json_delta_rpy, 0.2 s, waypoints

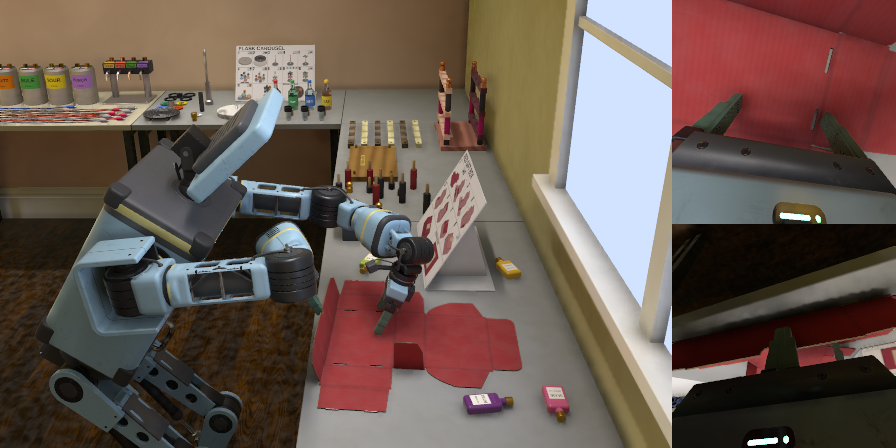R 412 46 61, 48 1 -88, -2 100 0, 0. L 563 94 18, -40 0 -92, -1 100 0, 110. Base. Camera 674 -1495 1010, -12 90 -42, 99 13 -2

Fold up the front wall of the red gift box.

{"right": {"position": {"x": 35.6, "y": 0.7, "z": 0.2}, "rotation": {"roll": -0.3, "pitch": 2.5, "yaw": 0.0}}, "left": {"position": {"x": -2.1, "y": 0.8, "z": -14.9}, "rotation": {"roll": 0.0, "pitch": 0.5, "yaw": 0.2}}, "base": {"forward": 0.0, "left": -0.1, "turn_left": 0.0}}
